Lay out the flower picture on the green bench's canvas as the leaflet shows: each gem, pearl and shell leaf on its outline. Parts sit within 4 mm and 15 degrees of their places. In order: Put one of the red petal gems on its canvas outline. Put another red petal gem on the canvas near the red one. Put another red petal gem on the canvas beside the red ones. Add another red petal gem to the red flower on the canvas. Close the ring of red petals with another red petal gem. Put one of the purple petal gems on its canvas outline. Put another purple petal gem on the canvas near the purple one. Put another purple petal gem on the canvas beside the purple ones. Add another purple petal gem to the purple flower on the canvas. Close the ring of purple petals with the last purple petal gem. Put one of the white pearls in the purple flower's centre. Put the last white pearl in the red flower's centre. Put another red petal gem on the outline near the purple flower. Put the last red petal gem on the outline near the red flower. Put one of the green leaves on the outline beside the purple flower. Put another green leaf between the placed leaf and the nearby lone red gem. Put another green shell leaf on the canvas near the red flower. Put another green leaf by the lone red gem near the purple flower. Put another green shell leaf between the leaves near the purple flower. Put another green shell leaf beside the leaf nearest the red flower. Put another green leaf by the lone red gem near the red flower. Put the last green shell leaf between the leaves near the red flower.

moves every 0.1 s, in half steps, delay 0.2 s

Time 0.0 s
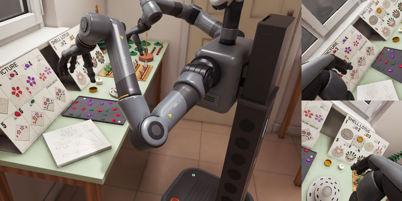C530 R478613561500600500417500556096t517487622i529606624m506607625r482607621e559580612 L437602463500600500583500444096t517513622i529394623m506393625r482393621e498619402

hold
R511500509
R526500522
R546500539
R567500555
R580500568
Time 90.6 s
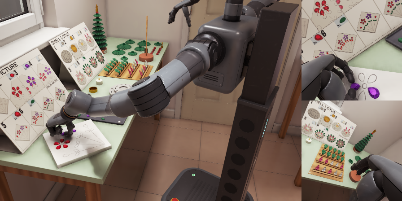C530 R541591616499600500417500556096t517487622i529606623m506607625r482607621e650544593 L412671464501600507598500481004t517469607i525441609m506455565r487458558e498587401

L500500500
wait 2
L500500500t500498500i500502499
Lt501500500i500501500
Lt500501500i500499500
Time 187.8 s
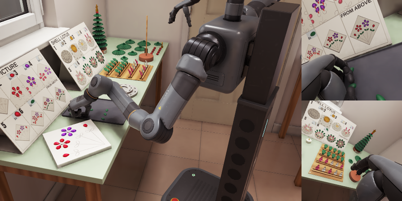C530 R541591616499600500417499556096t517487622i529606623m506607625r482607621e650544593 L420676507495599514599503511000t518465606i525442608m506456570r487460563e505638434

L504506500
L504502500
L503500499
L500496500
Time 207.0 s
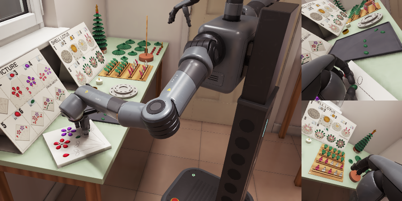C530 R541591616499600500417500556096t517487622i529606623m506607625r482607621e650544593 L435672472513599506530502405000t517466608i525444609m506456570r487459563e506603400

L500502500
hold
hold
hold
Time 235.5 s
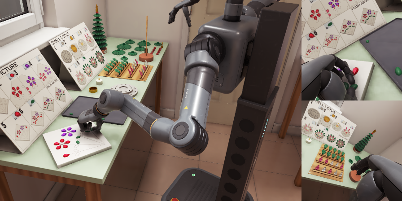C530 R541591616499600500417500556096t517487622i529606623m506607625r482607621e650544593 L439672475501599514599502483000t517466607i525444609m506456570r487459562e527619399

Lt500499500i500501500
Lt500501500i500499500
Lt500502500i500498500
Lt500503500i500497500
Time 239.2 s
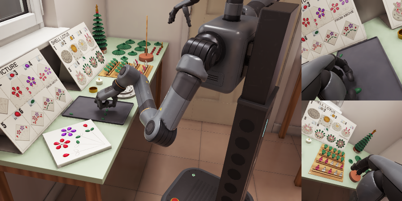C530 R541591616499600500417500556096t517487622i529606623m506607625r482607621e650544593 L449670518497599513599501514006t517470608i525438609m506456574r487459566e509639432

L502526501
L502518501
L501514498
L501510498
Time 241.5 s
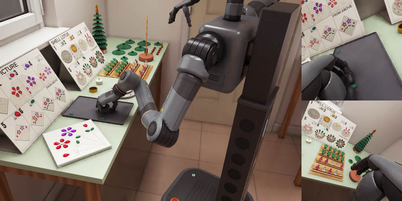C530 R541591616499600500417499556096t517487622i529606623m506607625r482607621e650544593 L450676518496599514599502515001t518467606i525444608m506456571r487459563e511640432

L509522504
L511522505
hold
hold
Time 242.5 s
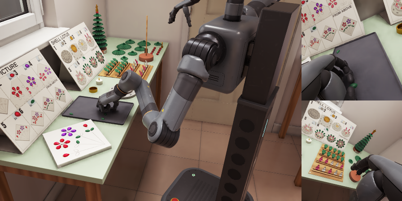C530 R541591616499600500417499556096t517487622i529606623m506607625r482607621e650544593 L451676518495599514599503515000t518466605i525442608m506456571r487459563e512640432

L504502500
L503498499
L500494500
L500492500
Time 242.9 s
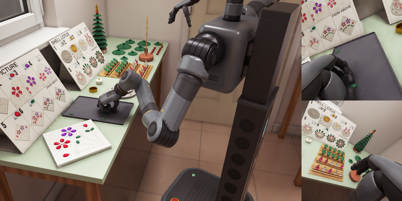C530 R541591616499600500417500556096t517487622i529606623m506607625r482607621e650544593 L451676519496599514599502515000t517466606i525443609m506456571r487459563e511640432

L500494500t500498500
hold
hold
hold
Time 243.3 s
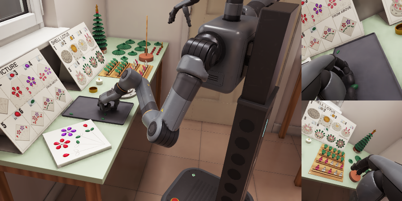C530 R541591616499600500417500556096t517487622i529606623m506607625r482607621e650544593 L451675519497599514599501515000t517467607i525444608m506456571r487459563e511640432

L500498500
L500496500
L500494500
L500494500
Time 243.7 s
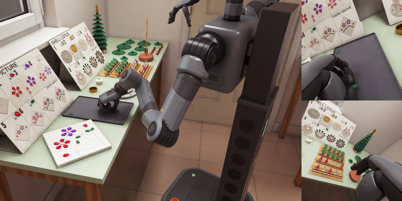C530 R541591616499600500417500556096t517487622i529606623m506607625r482607621e650544593 L451674519497599514599501515000t517466608i525444608m506456571r487459563e511640432

L500494500e492496497
L500492500
L500492500
L500494500
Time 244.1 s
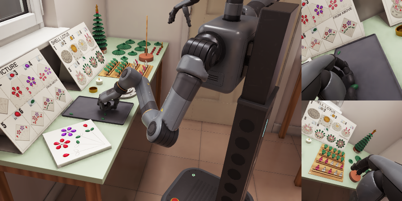C530 R541591616499600500417500556096t517487622i529606623m506607625r482607621e650544593 L451673519497599514599501515000t517466608i525444608m506456571r487459563e511640432

hold
L500498500
hold
hold
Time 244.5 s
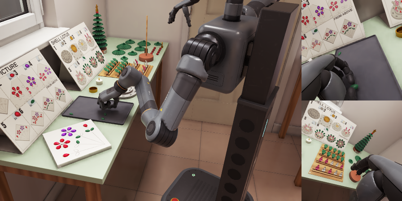C530 R541591616499600500417500556096t517487622i529606623m506607625r482607621e650544593 L451672519497599514599501515000t517466608i525444608m506456571r487459563e510640432

hold
L499500497
L499498494
L498496489
L494494484500498500500
L489494474500496500500
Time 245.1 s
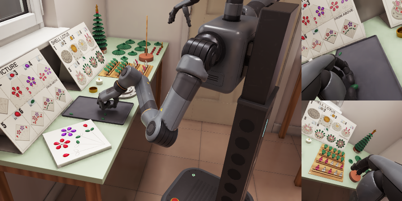C530 R541591616499600500417500556096t517487622i529606623m506607625r482607621e650544593 L451671518497599514599501515000t517466608i525444608m506456571r487459563e510640432

L485492464500496500500
L485492457500496500500
L482492450500494500500
L478492445500492500500e508482465
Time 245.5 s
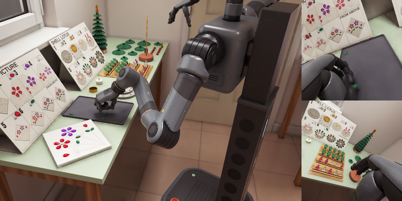C530 R541591616499600500417500556096t517487622i529606623m506607625r482607621e650544593 L448670512496599514598501518000t517466608i525444608m506456571r487459563e511639428

L476494444500492500500
L476496442499494502500
L476498442500494500500
L476498442500494500500
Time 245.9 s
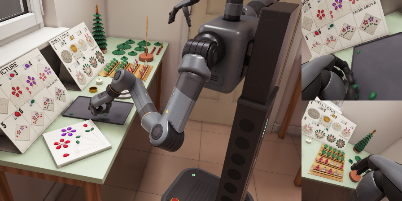C530 R541591616499600500417500556096t517487622i529606623m506607625r482607621e650544593 L444669501496599514597501522000t517466607i525444608m506456571r487459563e514635421

L478498443500492500500
L477498440499492502500e512480470
L476500442499494502500
L476500442500494500500
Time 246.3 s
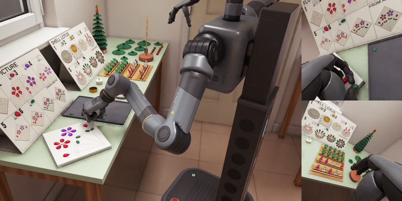C530 R541591616499600500417500556096t517487622i529606623m506607625r482607621e650544593 L439668487495599514596501528000t517466607i525444608m506456571r487459563e518632414

L478500443500492500500
L478500445500492500500
L481500452500494500500
L484500461e505486484
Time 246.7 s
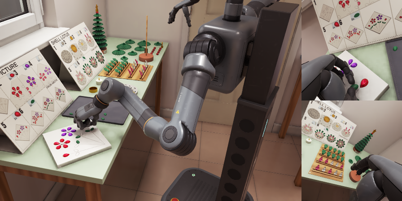C530 R541591616499600500417500556096t517487622i529606623m506607625r482607621e650544593 L434668474494599513595501533000t517466607i525444608m506456571r487459563e521628409

L488500471499496502500
L491500480
L495500490
hold
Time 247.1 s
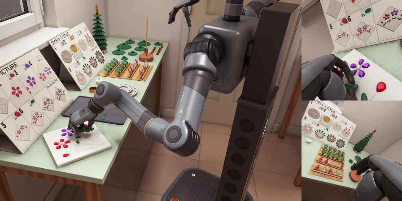C530 R541591616499600500417500556096t517487622i529606623m506607625r482607621e650544593 L431668466493599513593502536000t517466607i525444608m506456571r487459563e523626406

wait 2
L500502500
L500506500
L500510500498502499500
L500512500
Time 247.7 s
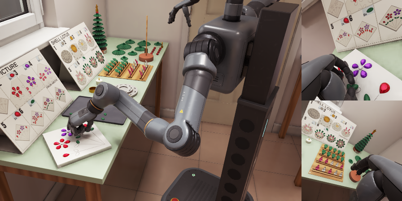C530 R541591616499600500417500556096t517487622i529606623m506607625r482607621e650544593 L430668465493599513593502536000t517466607i525444608m506456571r487459563e523626406

L498512499500502500500
L499512497
L501508498
L500506500
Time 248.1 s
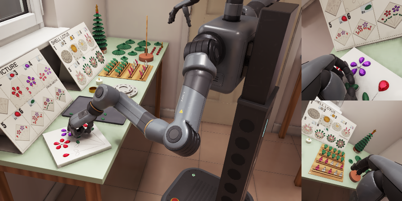C530 R541591616499600500417500556096t517487622i529606623m506607625r482607621e650544593 L430671465494599512594502535000t517466607i525444608m506456571r487459563e523626406

hold
hold
hold
hold
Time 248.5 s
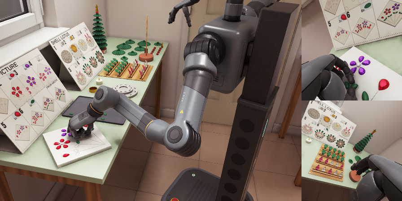C530 R541591616499600500417500556096t517487622i529606623m506607625r482607621e650544593 L430672465494599512594502534000t517466607i525444609m506456571r487459563e524626406

hold
Li500501500
L500500500t500500499i500501500
Lt500501500i500499500
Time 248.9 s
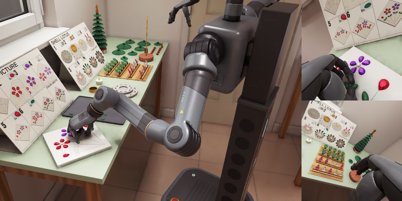C530 R541591616499600500417500556096t517487622i529606623m506607625r482607621e650544593 L430672465494599512594502534000t517466607i525444609m506456571r487459563e524626406

Lt500502500i500498500
Lt500503501i500497500
Lt500502500i500496500m500500502r500500502
hold
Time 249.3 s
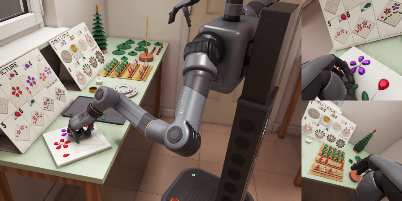C530 R541591616499600500417500556096t517487622i529606623m506607625r482607621e650544593 L430672465494599512594502534001t517467607i525443609m506456571r487459563e524626406

hold
L500498500
L500494500
L500486500
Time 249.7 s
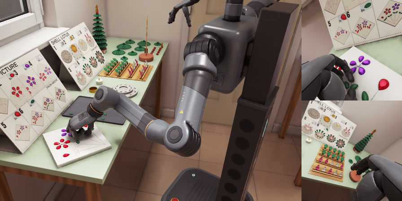C530 R541591616499600500417500556096t517487622i529606623m506607625r482607621e650544593 L430672465494599512594502534004t517469607i525439609m506456573r487459564e524626406

L500480500m500500501r500500501
L503472507m500500502r500500502
L510464518500496500500
L516466534500494500500e481504511
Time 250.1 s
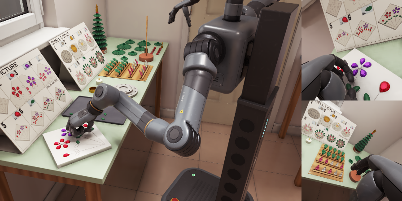C530 R541591616499600500417500556096t517487622i529606623m506607625r482607621e650544593 L430669465494599512594502534004t517469607i525439609m506456573r487459565e523626406

L522484550501492498500e476512523
L520496546500494500500
L510500525
hold
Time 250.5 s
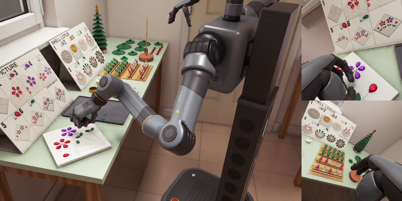C530 R541591616499600500417500556096t517487622i529606623m506607625r482607621e650544593 L434663474493599513592501539004t517469607i525439609m506456574r487459566e520627408

L500500500501500498500
hold
hold
L512500529500496500500t500501501i500498500
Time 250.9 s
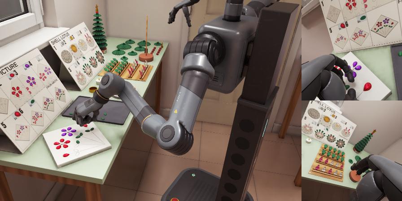C530 R541591616499600500417500556096t517487622i529606623m506607625r482607621e650544593 L434663475493599512592501539004t517469607i525439609m506456574r487459566e519629410

L526500560500492500500
L532500573500492500500
L532502573498492499500
L533508571498492499500e475526553
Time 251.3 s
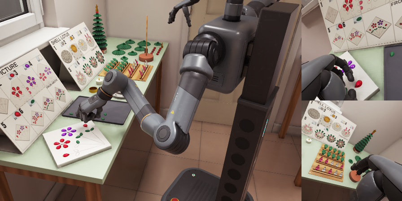C530 R541591616499600500417500556096t517487622i529606623m506607625r482607621e650544593 L438663483493599512590501543006t517470608i525438609m506456574r487459566e517631414

L531516570500492500500e480524554
L529520569501492498500e485524557
L526520562501492498500e489522555
L521522549500492500500
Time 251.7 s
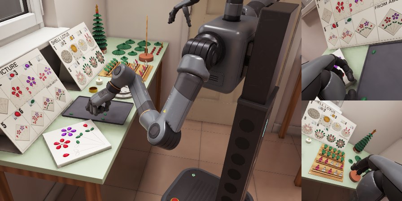C530 R541591616499600500417500556096t517487622i529606623m506607625r482607621e650544593 L444666499492599511588502548006t517470608i525437609m506456574r487459566e512637425

L514520533500494500500
L508512517
hold
hold
